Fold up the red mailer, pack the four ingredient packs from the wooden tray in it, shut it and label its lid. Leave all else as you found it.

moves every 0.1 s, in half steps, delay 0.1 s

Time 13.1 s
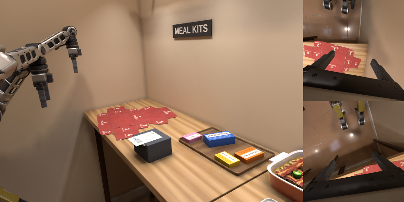C516 R384563472500600500467500595110e381522401 L388543565500600500467500595110e343522519

hold
R500496500 L500496500
R500488500e500488500 L500488500e500488500
R500474500e500472500 L500476500e500472497
R500464500e500462500 L500462500e500462497
R500454500e500458500 L500452500e500460506
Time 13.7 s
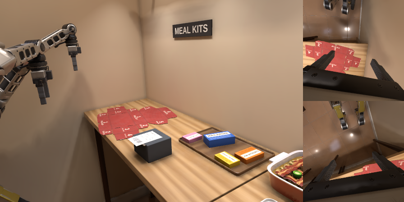C516 R384559472500600500467500595110e381519401 L388539564500600500467500595110e343519519

R500448500e499456501 L500448500e493456513
R500454500e499458501 L500454500e496456507
R500460500e500460500 L500460500e500460500
R500462500e500460500 L500462500e500460500
R500460500e500460500 L500460500e497458503
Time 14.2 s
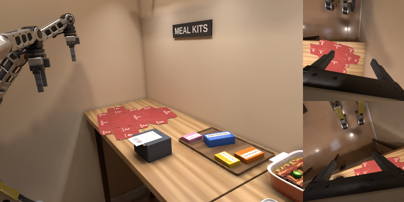C516 R384546472500600500467500595110e381508401 L388526564500600500467500595110e343508521

R500462500e500460500 L500460500e501460499
R500458500e500460500 L500458500e500460500
R500458500e500460500 L501460501e499458501
R500462500e500460500 L500460500e501460499
R499462501e500460500 L500462500e503462497
